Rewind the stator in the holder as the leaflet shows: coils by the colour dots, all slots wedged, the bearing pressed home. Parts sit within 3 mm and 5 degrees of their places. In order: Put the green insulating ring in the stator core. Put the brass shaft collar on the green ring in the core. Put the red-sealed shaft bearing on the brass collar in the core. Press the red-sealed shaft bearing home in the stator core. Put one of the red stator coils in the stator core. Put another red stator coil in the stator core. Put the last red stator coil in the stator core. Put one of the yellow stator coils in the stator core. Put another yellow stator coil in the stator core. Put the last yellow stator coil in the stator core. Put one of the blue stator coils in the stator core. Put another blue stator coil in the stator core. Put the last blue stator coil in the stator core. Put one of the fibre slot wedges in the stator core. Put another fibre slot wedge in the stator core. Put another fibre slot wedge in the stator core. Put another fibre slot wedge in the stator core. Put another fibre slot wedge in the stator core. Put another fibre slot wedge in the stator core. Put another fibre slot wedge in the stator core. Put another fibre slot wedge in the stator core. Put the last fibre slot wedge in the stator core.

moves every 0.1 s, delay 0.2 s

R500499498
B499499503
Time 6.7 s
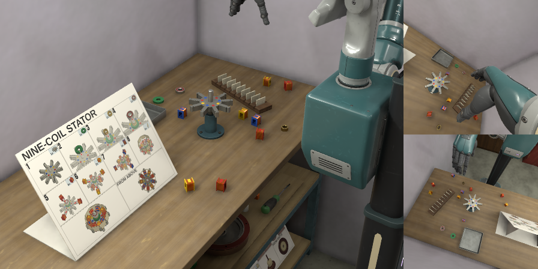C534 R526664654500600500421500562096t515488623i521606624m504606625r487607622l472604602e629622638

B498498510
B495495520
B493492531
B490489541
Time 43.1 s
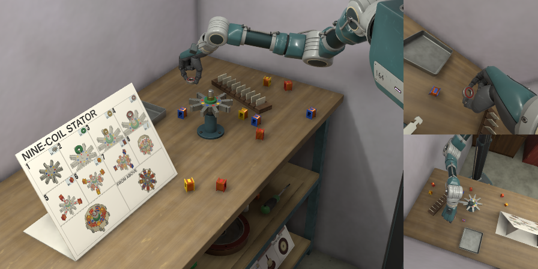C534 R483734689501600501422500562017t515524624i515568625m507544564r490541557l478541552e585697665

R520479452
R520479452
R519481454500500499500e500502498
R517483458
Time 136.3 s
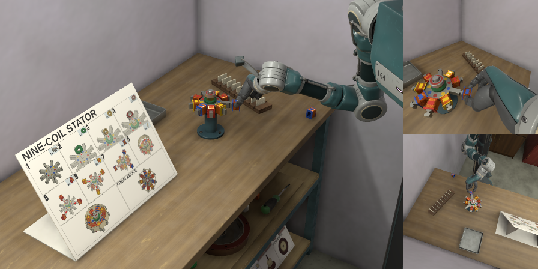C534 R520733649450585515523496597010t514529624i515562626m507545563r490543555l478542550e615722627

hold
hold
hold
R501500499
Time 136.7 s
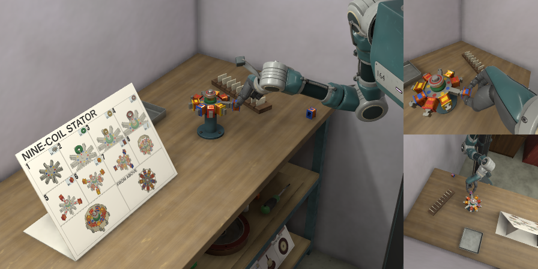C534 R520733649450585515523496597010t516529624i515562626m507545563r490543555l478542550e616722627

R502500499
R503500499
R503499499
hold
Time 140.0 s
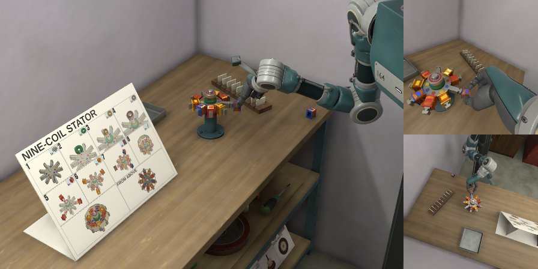C534 R521732647457589515525496597010t515528624i515562626m507545563r490543555l478542550e612723626

R498500499
R496500500
R495499500
R495499500
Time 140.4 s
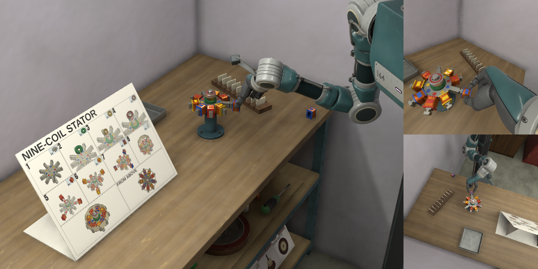C534 R520732647456589513526498597010t515528624i515562626m507545563r490543555l478542550e611723626

R495499500
R495499501500499500500
R495499501500498500500t502514496
R496500502500498500500
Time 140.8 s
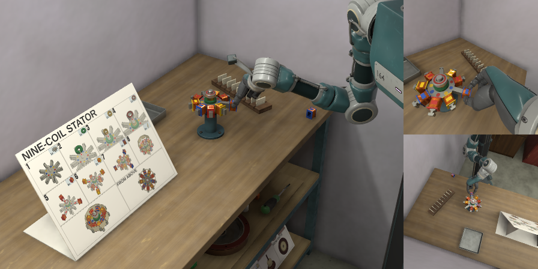C534 R518732648456589513526498597010t515528624i515562626m507545563r490543555l478542550e609724626

R496500502501497500500
R496499502501497500500
R495499502500497500500
R495499502500497500500
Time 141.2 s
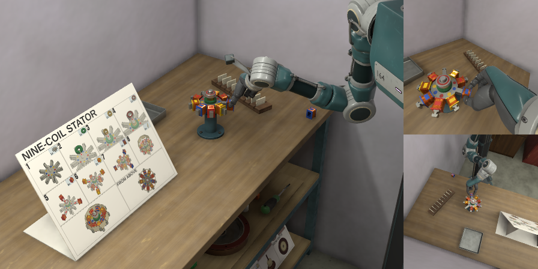C534 R516732649456589512522498598010t516528624i515562626m507545563r490543555l478542550e608723627

R495500502500496500500
R496500502
R496499502500498501500
R497499501
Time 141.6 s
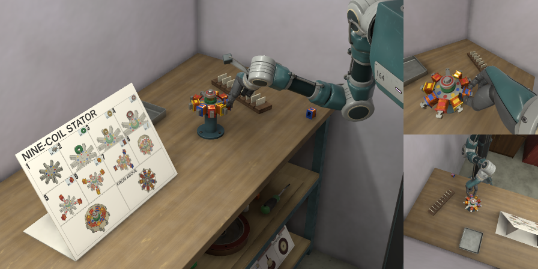C534 R513733650456589510517498598010t516528624i515561626m507545563r490543555l478542550e607723629

R497500500500499500500
R498500499
R497500499
hold
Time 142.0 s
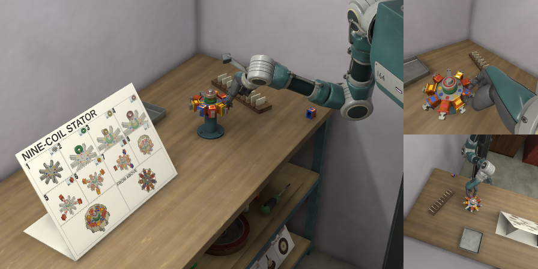C534 R512732650455589509516498599010t515528624i515561626m507545563r490543555l478542550e606723629

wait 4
R499500499
hold
hold
R499499499t502508498i501492498
Rt500501500i500499500e499498504
R499498499t500499500i500501500
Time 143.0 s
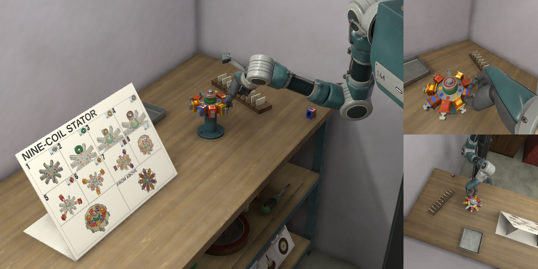C534 R512732650455589509515498599010t514529624i515561626m507545563r490543555l478542550e606723629

R500498499t500498500i500501500
R500495499t501497500i500502500
R500492499t501497500i500503500
R500487499t502497500
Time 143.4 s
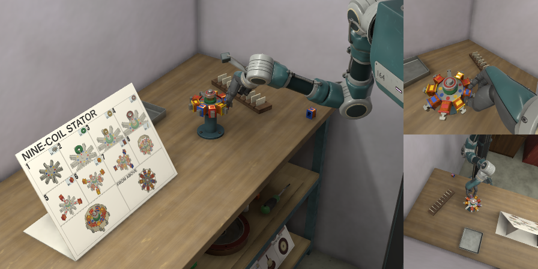C534 R512732651455589509516498599011t513527624i515563626m507545563r490543555l478542550e606722630

R499484499t502497500i499503500
R500483499
R501483499t501502500i500502500m500498503r500500503l500499503
R501484499i500501500m500499504r500499504
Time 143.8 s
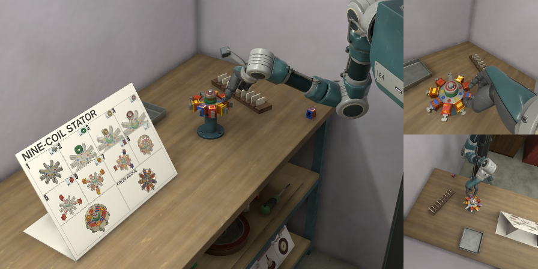C534 R511727651455589509516498599016t514524624i515566626m507545563r490543555l478542550e603722631

R501487499m500499508r500498507l501498506
R501492499r500499503l501499503
Rt500501500m499500503r500500502
Rm499500502r500500502l500500502
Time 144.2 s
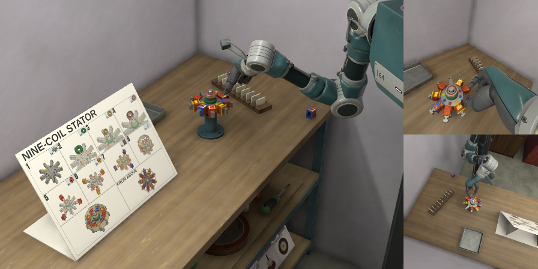C534 R511721650455589509516498599014t515526624i515567626m507543569r490541561l478540555e600722632

Rm500500502
hold
Rm500500502r500500502l500500502e499503492
R501499500e498508479
Re497510470
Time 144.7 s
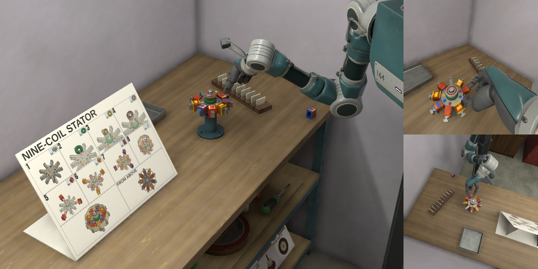C534 R511721650455589509516498599013t515527624i515567626m507543573r490541563l478539558e599722632

Rr500499501e497508472
hold
hold
hold
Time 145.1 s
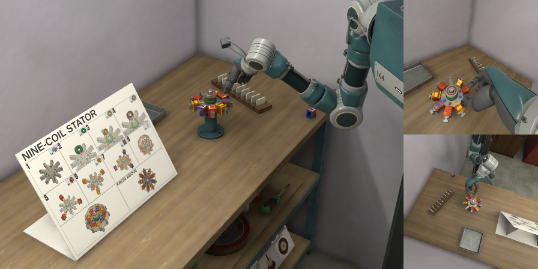C534 R511721650455589508516498599013t515527624i515567626m506543574r490540566l478539559e598725622

R503494501500497500500
R505490503500492500500t500497500i500502499
R507490506500487500500t500495500i500505499
R510492509500483500500i500504500
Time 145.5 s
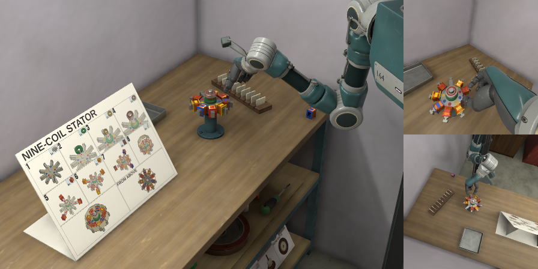C534 R512719651455589507513498599013t515527624i515567626m506543574r490540566l478539559e598725621

R511493510501481500500
R511494510501480500500
R511495510500480499500
R511495510500480499500
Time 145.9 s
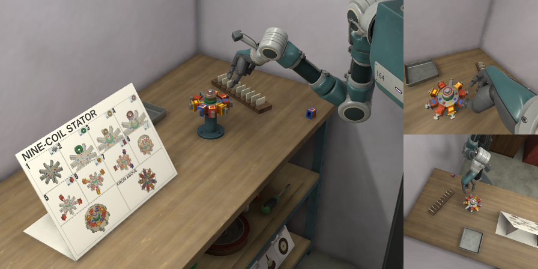C534 R515716654455589497488498599020t515522624i515572625m506543574r490540566l478539559e607723627

R511495510500480500500
R510495510500480500500
R510496510500481499500e525482521
R510496510501481499500e524481521
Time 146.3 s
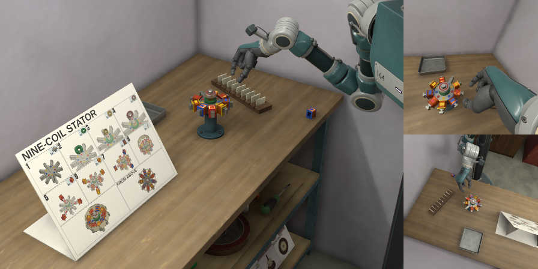C534 R520715659459590484460498592020t515522624i515572625m506543574r490540566l478539559e618719635

R511496510501480500500
R511497510500480500500
R511498509500480500500
R511499508501481500500
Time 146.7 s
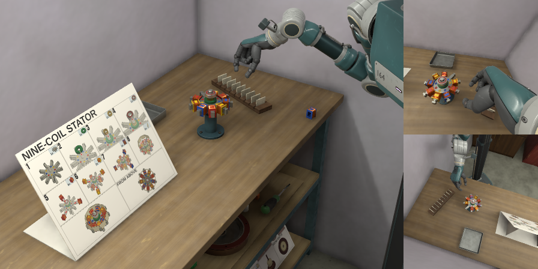C534 R524713663466590474436498576020t515522624i515572625m506543574r490540566l478539559e628711643

R511500507501481500500
R511500507501480499500
R511501507501480499500
R511502506501480500500
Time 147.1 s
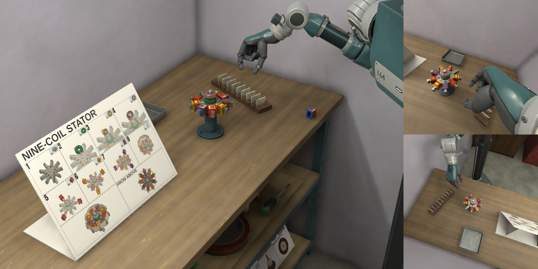C534 R529713666475591466417498555020t515522624i515572625m506543574r490540566l478539559e635704649

R512503505500480500500
R512504504501480499500
R512505503501480499500
R511505503501480500500
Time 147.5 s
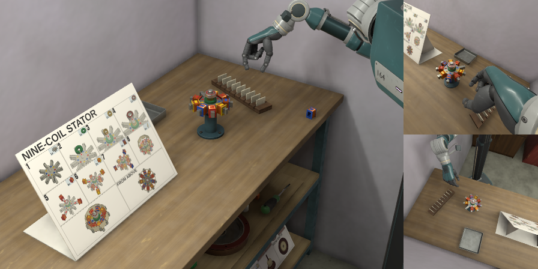C534 R535714669487591461404498529020t515522624i515572625m506543574r490540566l478539559e637698654

R512505503501481500500
R511506502501481500500
R511507500501480500500
R511507500501480500500
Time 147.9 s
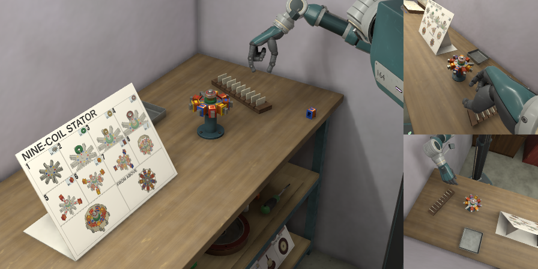C534 R540716671498592461400498501020t515522624i515572625m506543574r490540566l478539559e637695658

R511507500501480500500
R511508499501480500500
R511508499502480500500
R511508499502480500500
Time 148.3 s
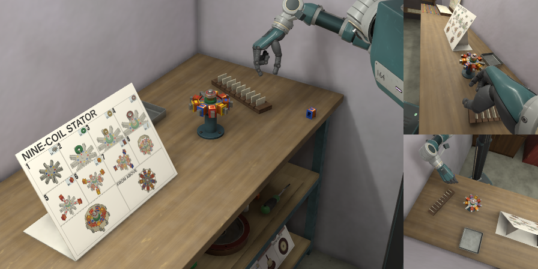C534 R545719671509592463404498472020t515522624i515572625m506543574r490540566l478539559e634692661

R511508498501480500500
R511508498501480500500
R510508498501480500500
R510508498501480500500
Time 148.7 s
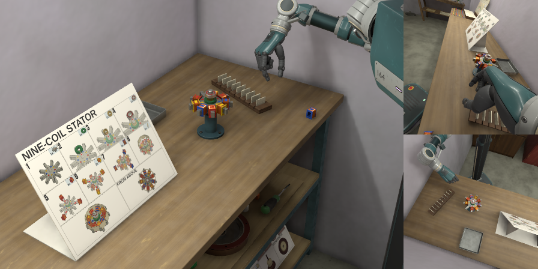C534 R550723671519593468416498446020t515522624i515572625m506543574r490540566l478539559e632690664

R511508499501481500500
R512508498501481500500
R511508498501480500500
R511508498501480500500
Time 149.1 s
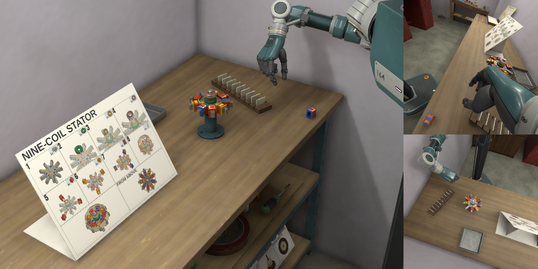C534 R554726671525593475432499426020t515522624i515572625m506543574r490540566l478539559e628688667

R511508498501480500500
R512508498501480501500
R512508498500480501500
R512508498500480500500
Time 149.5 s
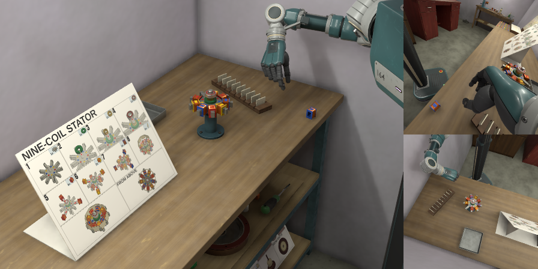C534 R560730671531594486459500409020t515522624i515572625m506543574r490540566l478539559e626686670

R511508498501481500500
R511508498501481501500
R512508498500480501500
R513508498500480500500
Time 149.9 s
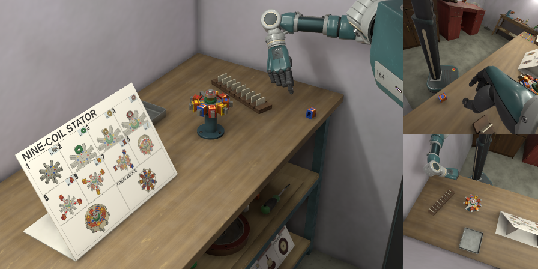C534 R565733671533594496487500401020t515522624i515572625m506543574r490540566l478539559e624684672

R512507498500480501500
R512507498500480501500
R512508498500480501500
R512509498500480500500
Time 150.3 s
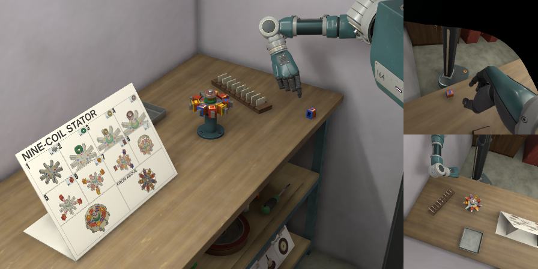C534 R570737671532595505516500401020t515522624i515572625m506543574r490540566l478539559e624681673

R512508498500481500500e499491505
R512508498500481501500e500490505
R513508498500480501500
R513509498500480501500
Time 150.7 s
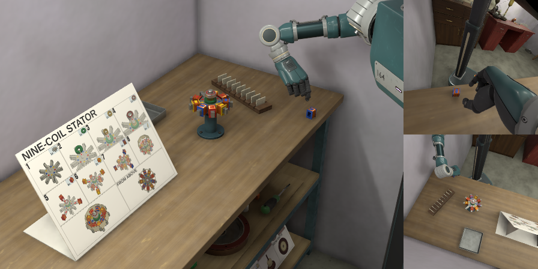C534 R575740671529595514543500410020t515522624i515572625m506543574r490540566l478539559e624679675

R511509499500481501500
R510509499500483500500
R508511499500488500500
R506513499500493500500
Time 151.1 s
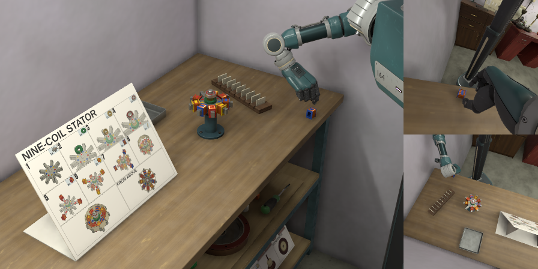C534 R580744671522595521567501425020t515522624i515572625m506543574r490540566l478539559e625675676

R503509499500497500500
hold
hold
hold
